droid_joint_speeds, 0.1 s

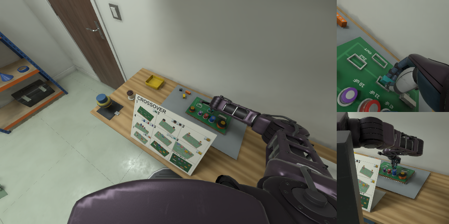R joints 49 47 -78 82 25 -62 89, 543 -292 66, 0 0 -100, 82 -58 0, 7, tips 12 28 105, 21 47 106, 5 49 105, -9 35 47, -18 35 43. Torso joints 787. Base. Camera 121 -3 694, 54 0 -84, 0 -100 0

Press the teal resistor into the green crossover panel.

[0.00, 0.00, 0.00, 0.00, 0.00, 0.00, 0.00, 1.00, 0.000, 0.000, 0.000, 0.000, 0.000, 0.000, 0.000, 0.000, 0.000, 0.000, 0.000, 0.000, 0.000, 0.000, 0.000, 0.000, 0.000, 0.000, 0.00]
